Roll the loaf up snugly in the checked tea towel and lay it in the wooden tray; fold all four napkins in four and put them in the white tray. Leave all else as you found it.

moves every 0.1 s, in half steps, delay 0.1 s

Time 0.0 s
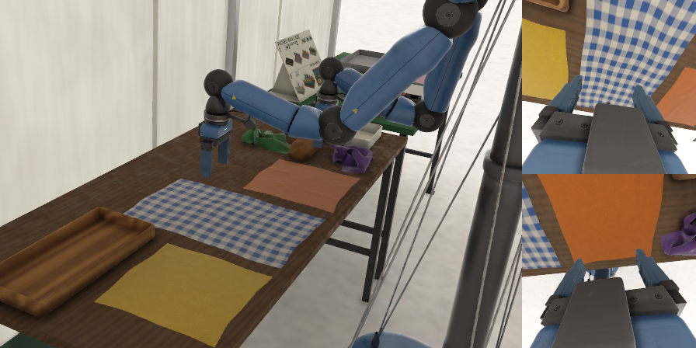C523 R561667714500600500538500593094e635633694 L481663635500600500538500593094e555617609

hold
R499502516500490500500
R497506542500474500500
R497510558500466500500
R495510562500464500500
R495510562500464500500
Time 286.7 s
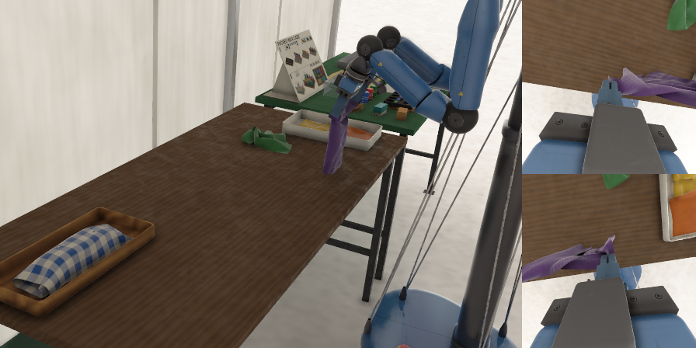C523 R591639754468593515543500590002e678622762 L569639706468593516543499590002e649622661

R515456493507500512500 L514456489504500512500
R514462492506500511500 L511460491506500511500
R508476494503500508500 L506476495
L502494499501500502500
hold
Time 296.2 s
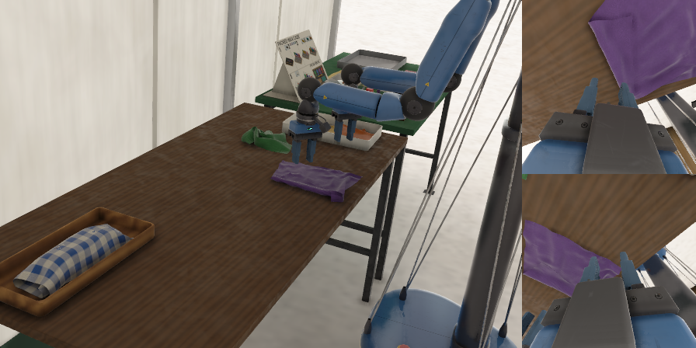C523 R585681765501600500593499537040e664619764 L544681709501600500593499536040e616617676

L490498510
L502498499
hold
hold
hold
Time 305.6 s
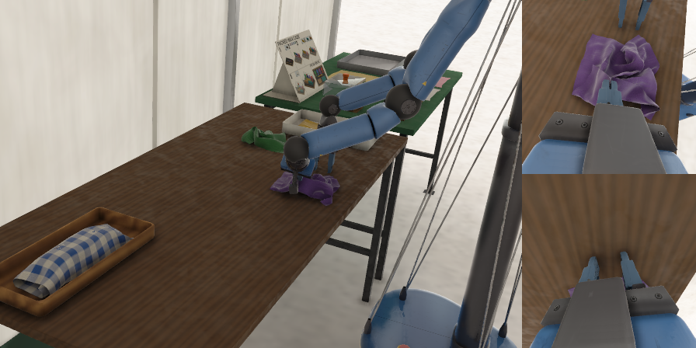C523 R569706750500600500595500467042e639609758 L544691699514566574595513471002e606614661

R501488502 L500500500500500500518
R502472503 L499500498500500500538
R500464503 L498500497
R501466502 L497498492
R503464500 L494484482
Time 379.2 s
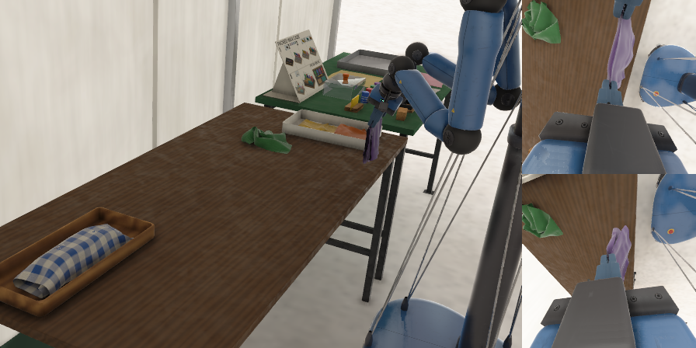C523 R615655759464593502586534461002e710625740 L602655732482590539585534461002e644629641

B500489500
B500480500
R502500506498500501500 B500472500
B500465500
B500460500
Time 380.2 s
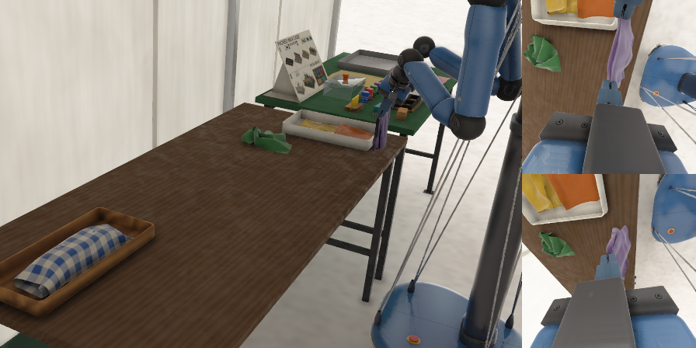C523 R630655795464593502585534461002e726625776 L618655768482590539585534461002e660629677

B500447500
B500449500
B500451500
B500455500
B500460500
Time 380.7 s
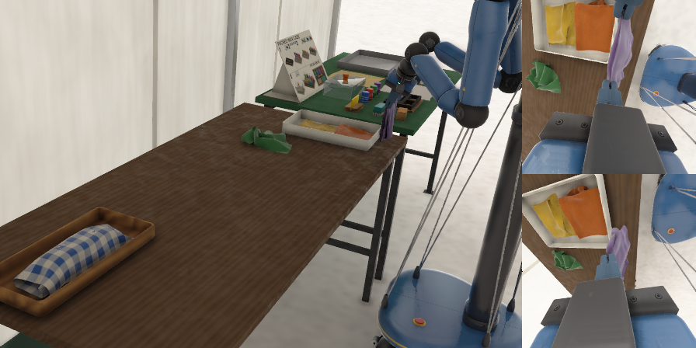C523 R641655821463593501585534461002e736625802 L629655794482590539585534460002e670629703

B500466500
B500473500
B500480500
B500487500
B500494500
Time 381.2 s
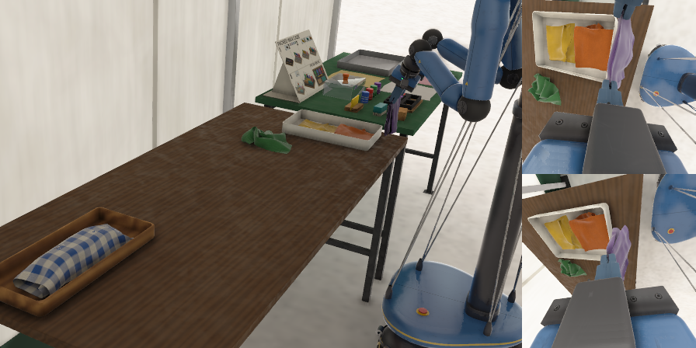C523 R647655834463593501585534461002e742625815 L635655807482590539585534460002e676629715

hold
hold
hold
hold
hold
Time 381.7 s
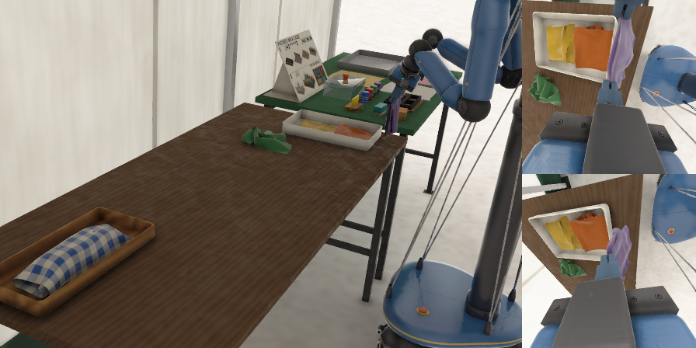C523 R647655834464593502586534461002e742625815 L634655807482590539585534461002e676629715

R501504502 L501504502
R500516500e500516500 L500516500e500516500
R500532500e500534500 L499532498e498534501
R500544500e502542499 L499544498e500542500
R499548498e503540500 L500548500e500540497
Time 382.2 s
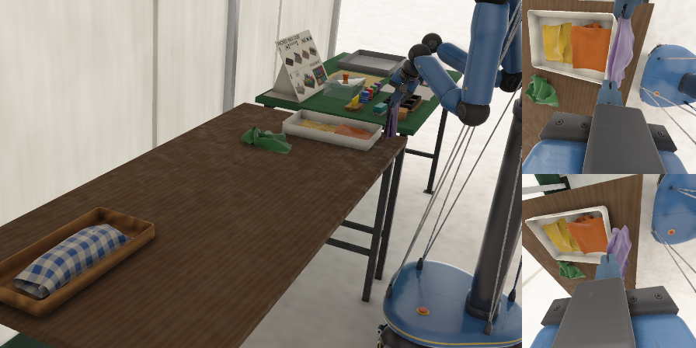C523 R647662834463593502585534461002e742631815 L634662807482590539585534460002e676635715

R500544500e503540500 L501544502e500540497
R501538502e500540500 L501538502e500540500
R500528500e497540500 L500528500e498540504
R500514500e496528501 L500514500e498528504
hold
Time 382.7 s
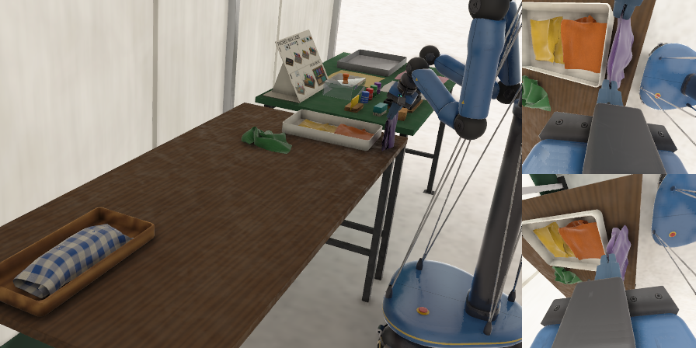C523 R647671834463593502585534461002e742641815 L635671807482590539585534461002e676645716

hold
hold
hold
hold
hold
R485502514499500498500 L485502514498500497500
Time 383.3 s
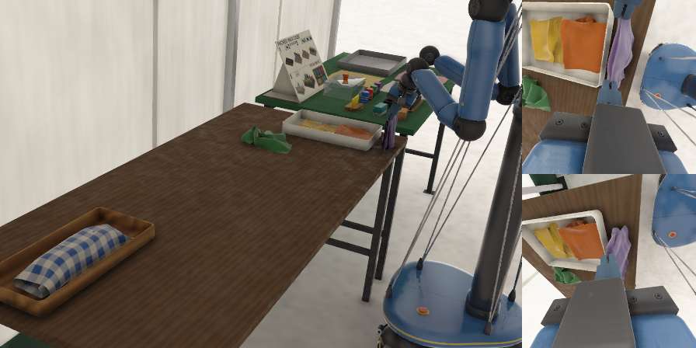C523 R647671834464593502585534461002e742641815 L635671807482590539585534461002e676645716

R468504527498500494500 L468504527496500495500
R459508532497500492500 L462506532498500494500
R459512529498500494500 L459510529497502492500
R460516523497500492500 L460516523495502491500
R462520519495500491500 L460520521495500491500
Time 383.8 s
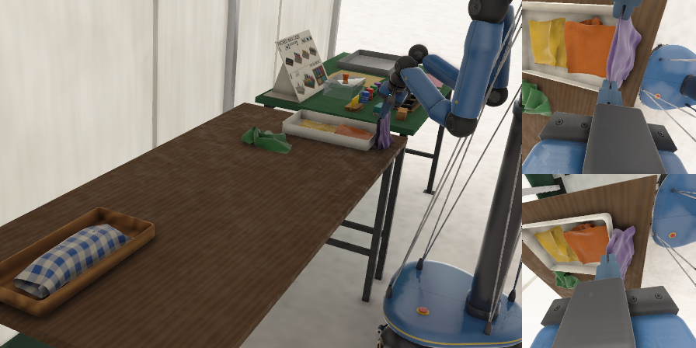C523 R638673841469595499587529461002e726645818 L626673814487592536587528459002e670645728

R461524518495502491500 L461524518495500491500
R461526518495502491500 L461526518495500491500
R459526519495500491500 L459526516495500491500
R461524518497500490500 L461524518495500491500
R462522517496500488500 L461522518495500491500
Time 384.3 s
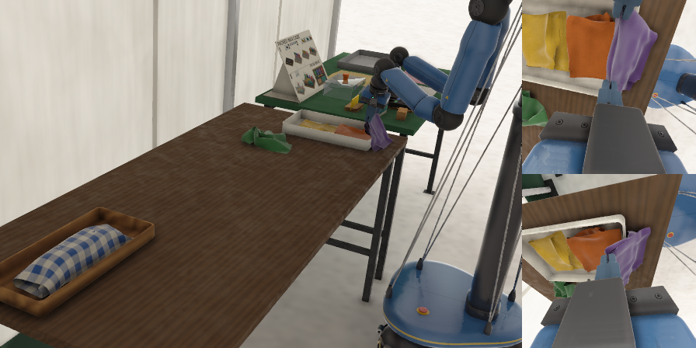C523 R627680846478597495589518459002e710645823 L615680819496595532589518458002e661643738

R464518515494500489500 L464518515495500491500
R467514516495500491500 L467514516495500491500
R468512515497500492500 L468512515495500491500
R470510513495500491500 L470510513495500491500
R470508513495500491500 L471510512495500491500
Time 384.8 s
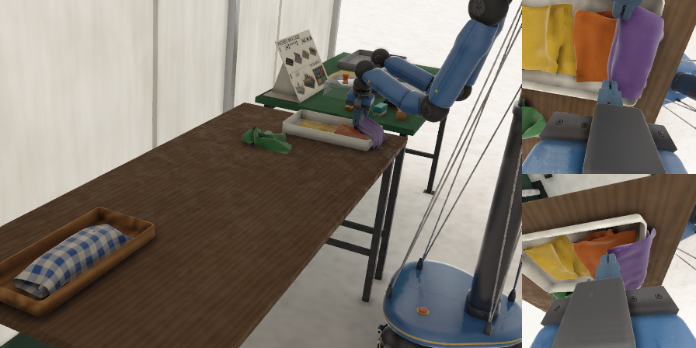C523 R617685850487599491591508459002e696643829 L605685823505596528590507457002e652639747

R473506514495500491500 L474508512497500490500
R476504511497500492500 L476504511495500491500
R485502507499500496500 L485500507
hold
hold
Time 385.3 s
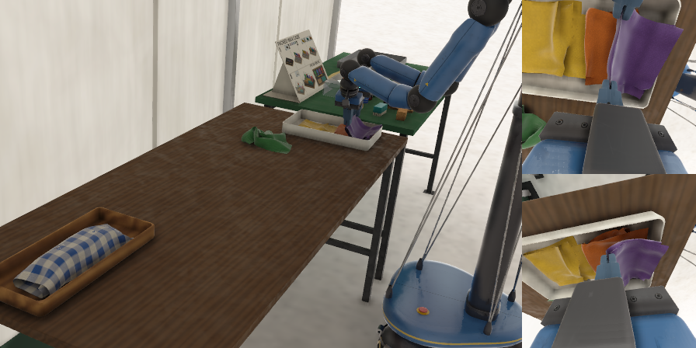C523 R611687853494599488591500459002e688641832 L599687826512596524590500457002e646636753

hold
hold
hold
R500500503 L500502503
R500500503 L500502503
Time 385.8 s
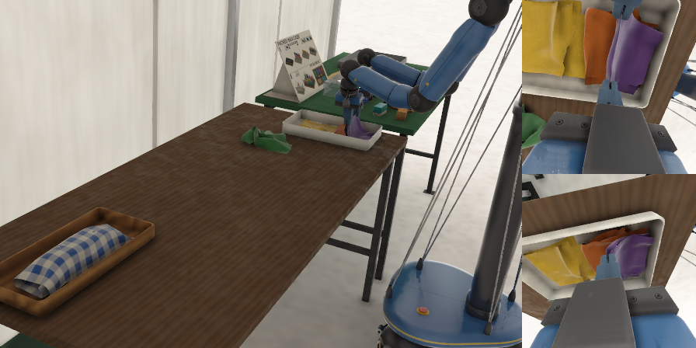C523 R611687853494599488591501459002e688641832 L599687826512596525590500457002e646636753

R501500502
L500498500502500499500
hold
hold
R486508508496500495500 L486508508496500495500
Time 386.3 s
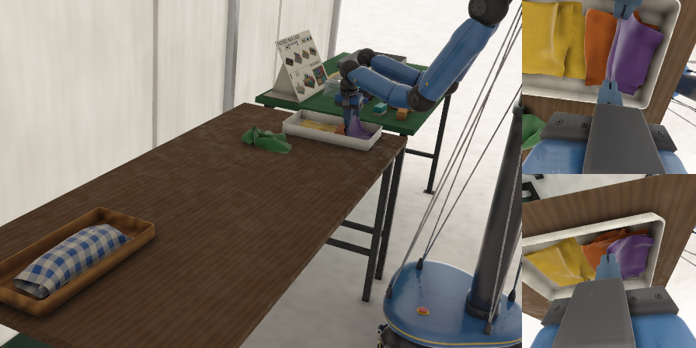C523 R611687853494599488591501459002e688641832 L599687826512596525590500457002e645636753

R471516515495500491500 L472516516495500491500
R468520517494502489500 L469520516494500489500
R474522515494502489500 L473522514495500491500
R479522512497500490500 L479522512495500491500
R483522508497500490500 L483522508495500491500
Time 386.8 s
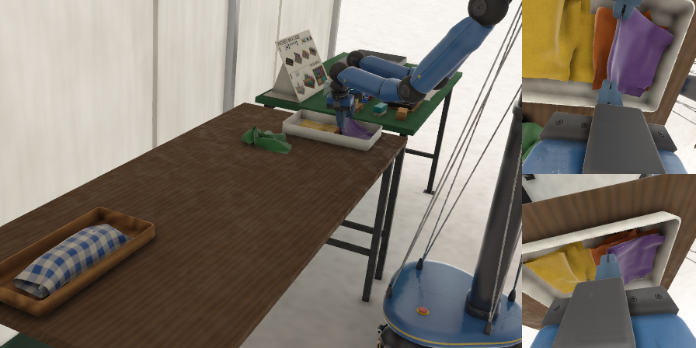C523 R604692857503599484590490459002e676635837 L592692830520596521590490458002e635627761

R488522507495500491500 L486524505495500491500
R489522506495500491500 L489524506495500491500
R492516503 L494514505498500494500
L498504501
hold
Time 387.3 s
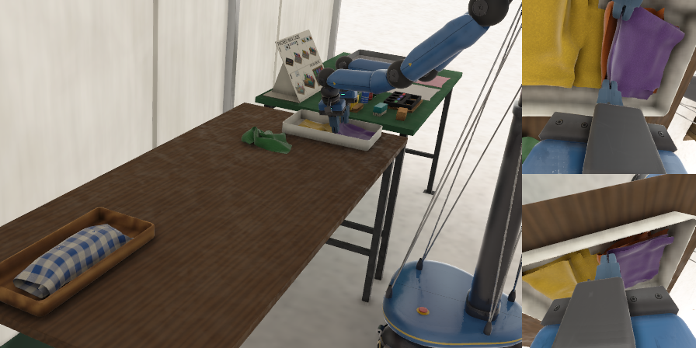C523 R601698859510598481590482459002e669631840 L589697832527594518589482458002e628620767

hold
hold
hold
hold
hold
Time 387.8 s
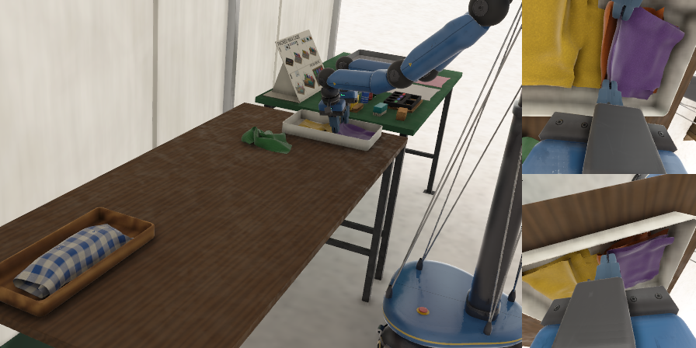C523 R602697858510598481590483459002e669631840 L589697832527595518589482458002e628620767

R504502499 L503502498
R506504498500500500511 L505504496500500500511
R500502500 L500504500
R491500505500500500524 L491500505500500500525
R483498508 L483498508
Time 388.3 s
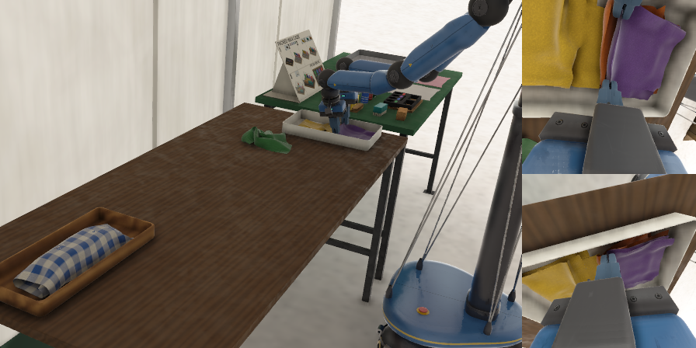C523 R602698858510598481590483459014e669630840 L589698831527595518589482458010e627619767

R479498509500500500518 L480498510500500500523
R482496509 L482496509
R489492506 L486492505
R496476501 L494476502
R502462499 L502460499
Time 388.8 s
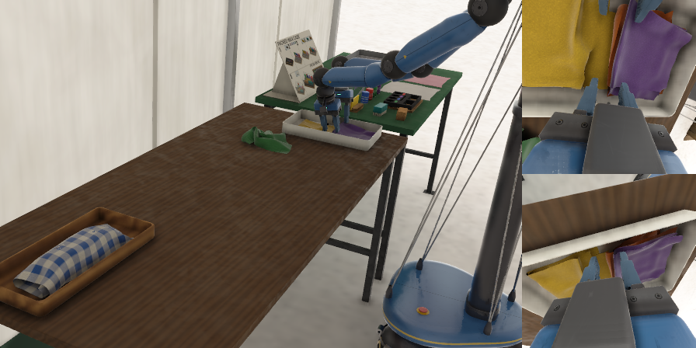C523 R597697860510598481590483459040e665628842 L585697834528594518589482458040e623614770

R505450496 L508450497
R508446497500498500500 L508448497498498501500
R506456498506492505500 L505456494495492509500
R504468499511488511500 L501468489489488516500
R506472498515484513500 L501474482489486519500
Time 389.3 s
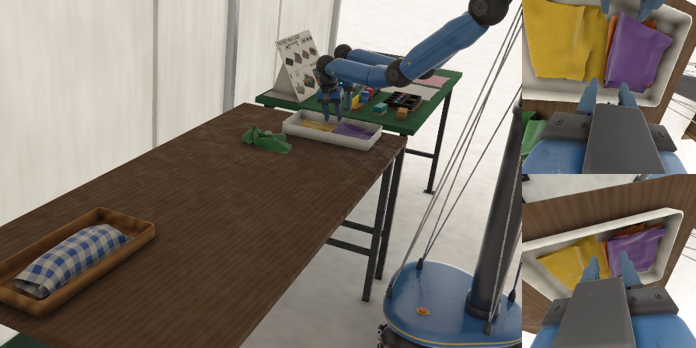C523 R598684860507599485592487462040e669631839 L586684832522596516591486462040e630622766

R505474496515484513500 L502474473489484519500
R505478494515484513500 L503478465488484520500
R507482492515484513500 L501482462489484521500
R508486491514484515500 L501486459489484521500
R507492492513484513500 L503490458489486519500
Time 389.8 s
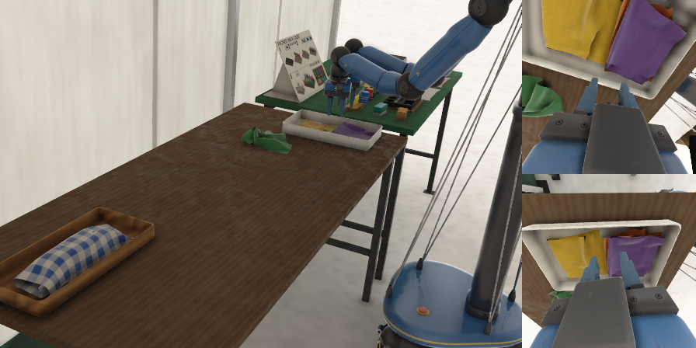C523 R600678859495600499597505476040e678637834 L586678824501600507597501477040e640631760

R505496496508490507500 L502496473493490511500
hold
hold
hold
L500500500
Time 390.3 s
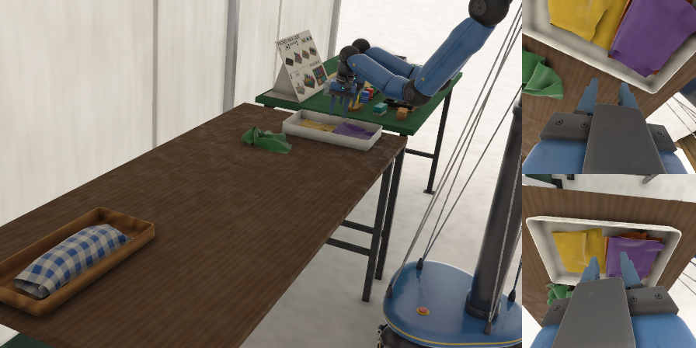C523 R601677858490599504598510483040e680638832 L586677819494600503598507483040e642632758

hold
R503498498
L502498499
hold
R499500498
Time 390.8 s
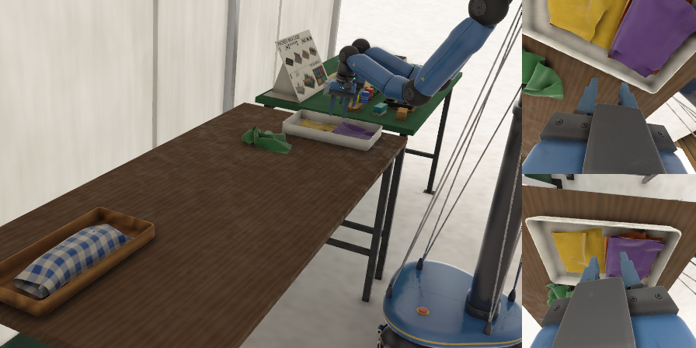C523 R601677858490599503598510482040e681638832 L587677819494600503598507483040e642632758

hold
hold
L502500499 B501502500
B503510500
B506521500
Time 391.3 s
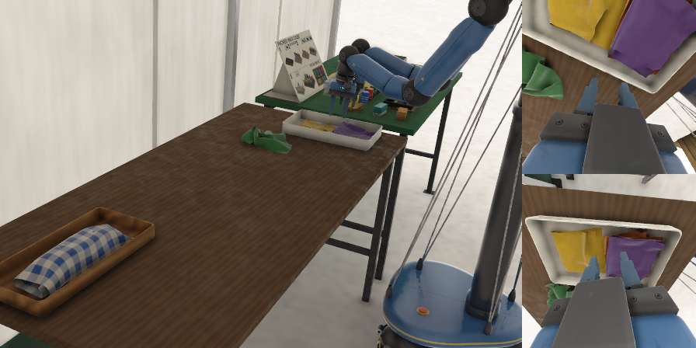C523 R601677857490599503598510482040e679638831 L586677818494600503598507483040e641633756

B509533500
B512543500
B515550499
B516556499
B517560499
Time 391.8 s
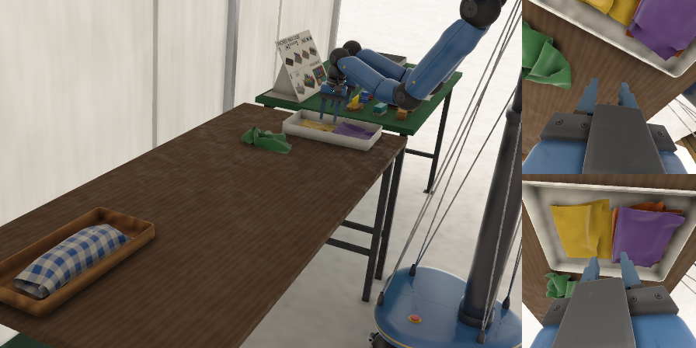C523 R586677839490599503598510482040e664638812 L572677801494600503598507483040e625633737

B518561499
B518560499
B516558500
B515554500
B514547500
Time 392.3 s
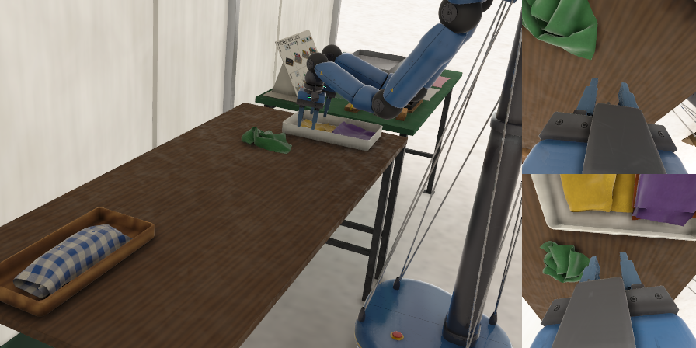C523 R564677813491599504598510482040e642638785 L550677774494600503598506483040e603633710

B512539499
B508530499
B505520500
B503509500
hold
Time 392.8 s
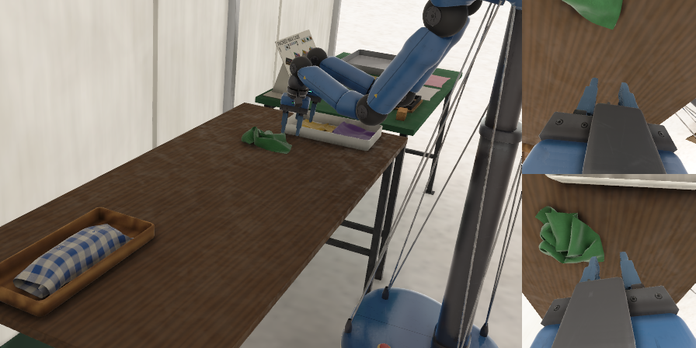C523 R552677798491600504598510482040e632638773 L538678760494600503598506483040e594633699

L504498505
hold
hold
hold
R480504488500502497500 L494500469501496502500 B500500500
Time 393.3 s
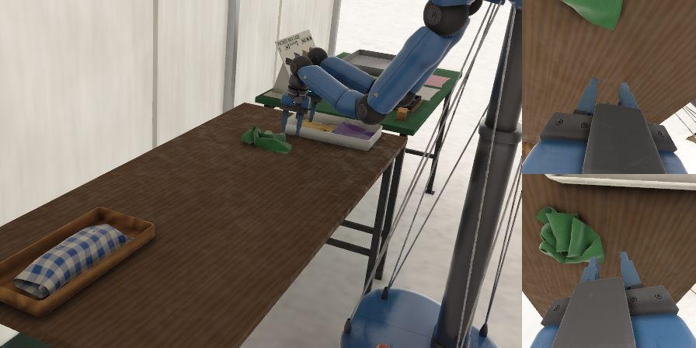C523 R553677800490599503598510482040e633638774 L539677761494600503598507482040e594632699

R464510483499504496500 L493500445501490502500
R461512482498504494500 L491502436501488502500
R465514484498504494500 L489502437501488502500
R468514485498504497500 L489502437501488502500
R471516485498504497497 L489502437501488502500
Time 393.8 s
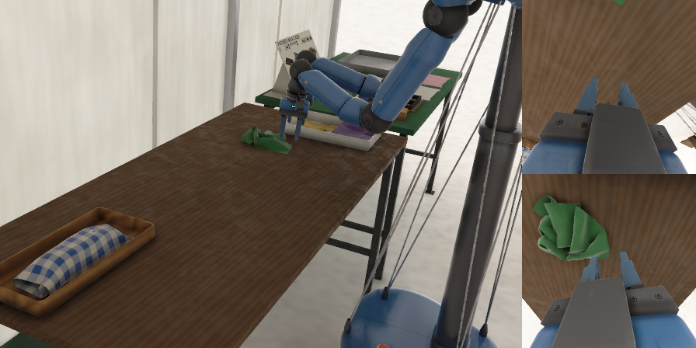C523 R544681795495600502597505478040e623633774 L536678746492600504599508492040e598638689

R475518487499502496497 L491500436502488503500
R477520487499502498500 L491500436502490503500
R480522488499504498496 L491502436501490502500
R481524489499504498497 L491502439501488502500
R483526491499502498500 L491502439501488502500
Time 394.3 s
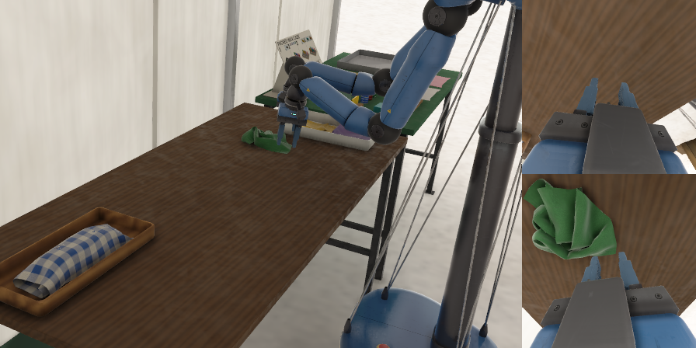C523 R537686792499600501597502475034e616629774 L534678728489599505599510503040e603642679

R485528491499502498497 L489500437501488502500
R487528493 L489500437501488502500
R489528493500502500500 L492502441501490502500
R494516495500502500500 L495500464501494502500
L499500488
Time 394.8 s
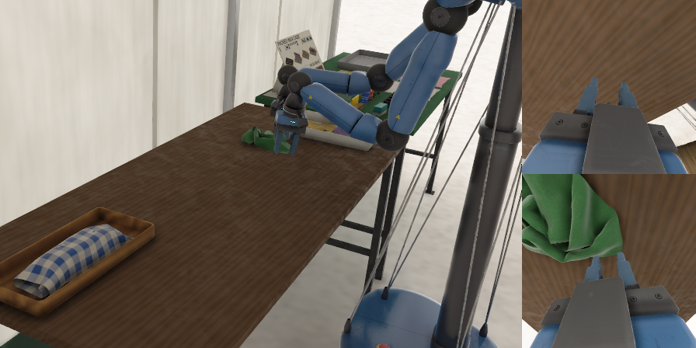C523 R534694789500600500596500473031e612626774 L531678712487599506598512514040e607643673

R503500500
hold
hold
hold
hold
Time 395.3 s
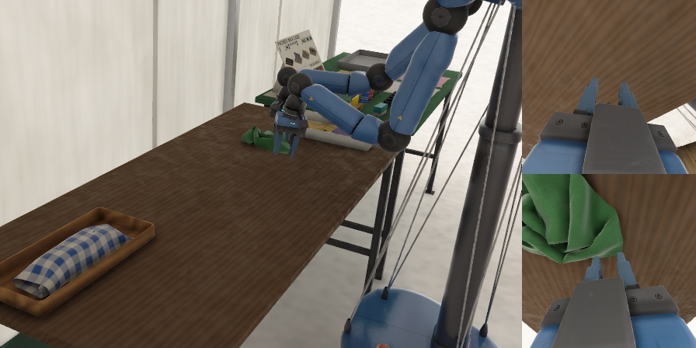C523 R534694789500600500596500473031e612626774 L531678712487599506598512514040e607643673

L499498498
hold
hold
hold
R500520500 L500500500
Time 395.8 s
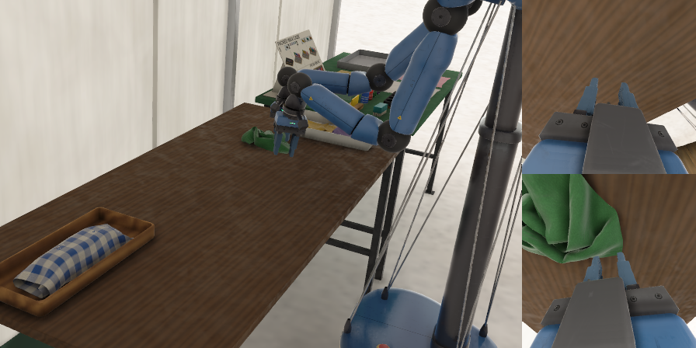C523 R534694789500600500596500473031e612626774 L531678711487599506598512514040e606643673

R500538500499500498500
R501544502
R501542502
R502530499
R500512500
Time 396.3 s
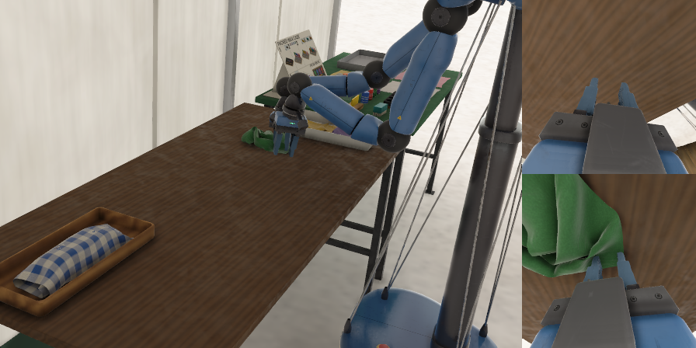C523 R534705789501600500596499473031e609623774 L531678711487599506598512514040e606643673

R500504500
R500504500
R500504500
R500504500500500500490
R498504501500500500490
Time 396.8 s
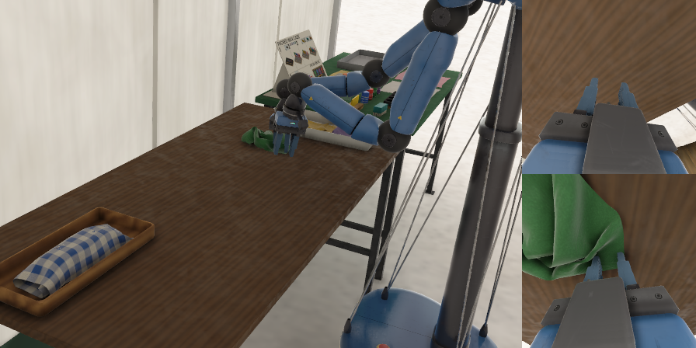C523 R534706790500600500596500473031e609623775 L531678711487599506598512514040e606643673

R497504500500500500490
R496504501
R497504502500500500490
R498504501500500500490
R498504501500500500490
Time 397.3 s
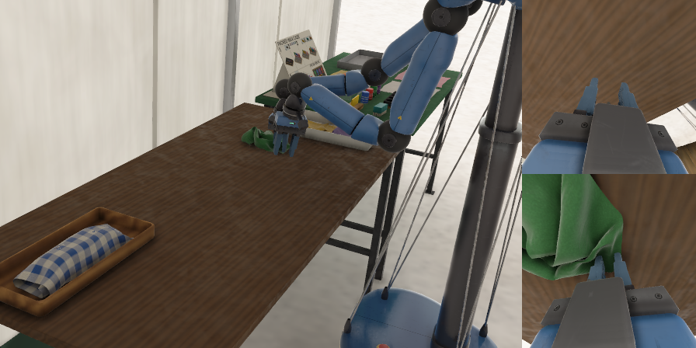C523 R533706790500600500596500473017e607622775 L531678711487599506598512514040e606643673

R496504501500500500492
R496504501500500500495
R498504501500500500495
R500504500500500500495
hold
hold
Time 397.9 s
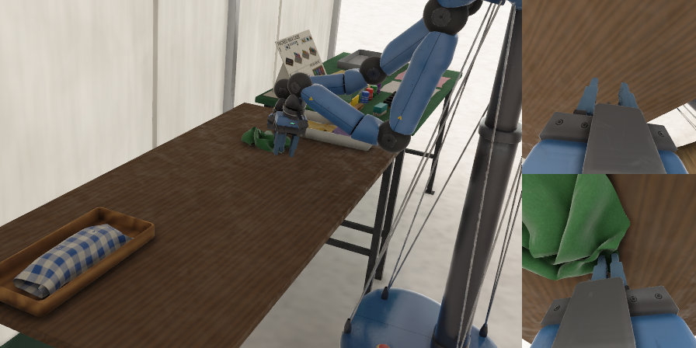C523 R532706790500600500596500473011e606621775 L531678711487599506598512514040e606643673

hold
hold
hold
R500472500501498502500
R503442500502496503500
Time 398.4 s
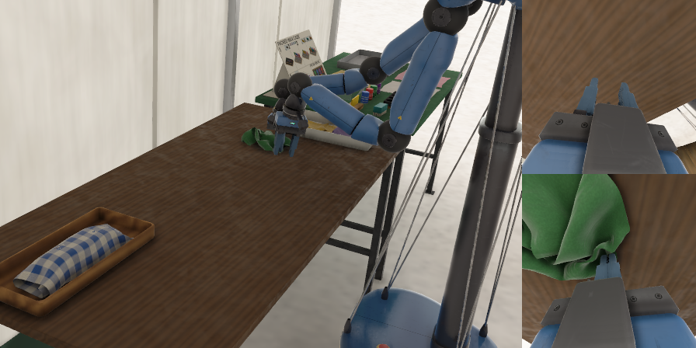C523 R532703790500600500596500473003e608622775 L531678711487599506598512514040e606643673

R506430498502494506495
R509432495502494506500
R509434495504496505500
R509438495504494505500
R512442493505484506500
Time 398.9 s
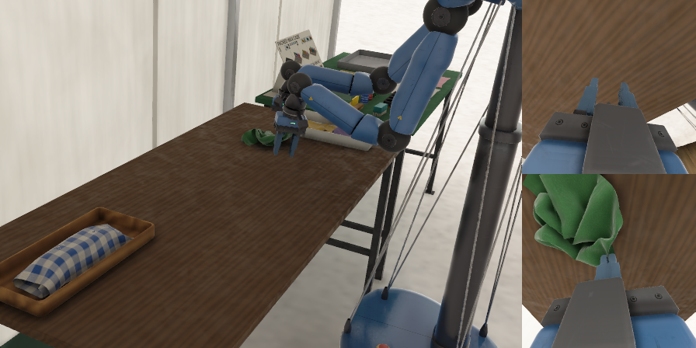C523 R534685789494600503597507479002e616629772 L531678711487599506598512514040e606643673

R514442492508476507500
R517444487508474507500
R522446483508472507500
R525448480509472508500
R526450478509472508500
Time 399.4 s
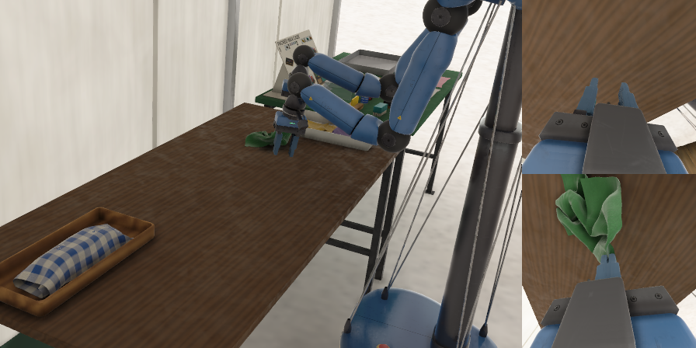C523 R539670785485599508599515504002e624634769 L531678711487599506598512514040e606643673

R527454476508472507500
R527458476509472508500
R529464475512470509500
R532466475513468507500
R533468474515468506500
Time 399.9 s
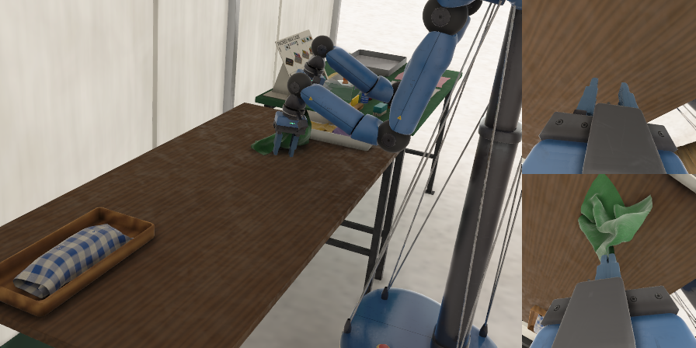C523 R547658779474596512592521534002e633639766 L531678711487599506598512514040e606643673

R534468471516468508500
R535470470516468508500
R537474469515468506500
R540478467515470506500
R538480468515472506500
